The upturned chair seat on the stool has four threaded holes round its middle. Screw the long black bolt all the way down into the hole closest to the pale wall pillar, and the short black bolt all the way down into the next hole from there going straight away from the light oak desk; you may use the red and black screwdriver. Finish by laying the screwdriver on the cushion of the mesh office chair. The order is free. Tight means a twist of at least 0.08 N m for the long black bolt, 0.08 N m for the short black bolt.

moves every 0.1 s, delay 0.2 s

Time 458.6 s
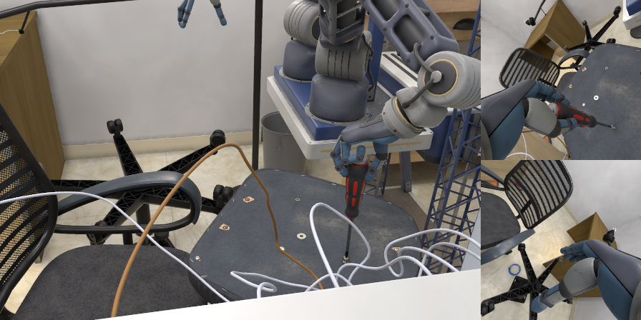C531 R478583554500600500402500482081t513490603i518589604m503590605r489590602e562506608 L549607421495600500596504471021t511480604i519448605m504445605r492464547e545529478

L500498500499442500500
L501499500499442500500
L501499500500443500500
L502499500500447500500
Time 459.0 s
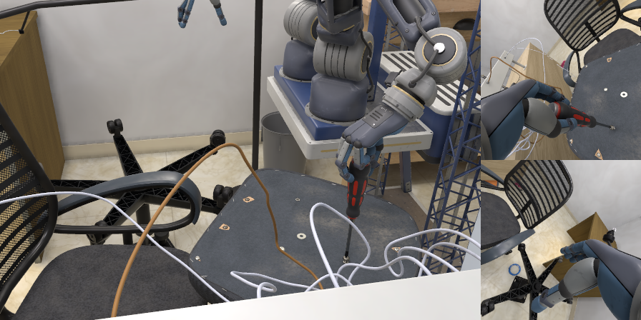C531 R478583554500600500402500482081t513490603i518589604m503590605r489590602e562506608 L548606421497600496583505555021t511480604i519448605m504445605r492464547e542518495

L502500500499466500500
L502501500499492500500
L501500500500523499500
L500500500500547499500
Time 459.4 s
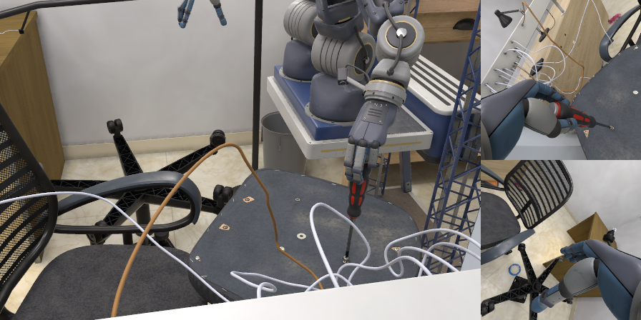C531 R478583554500600500402500482081t513490603i518589604m503590605r489590602e562506608 L549607421498600495547505588021t511480604i519448605m504445605r492464547e540514506

L501500500500557500500
L501500501500559500500
L501500502500559500500
L502500502500558500500
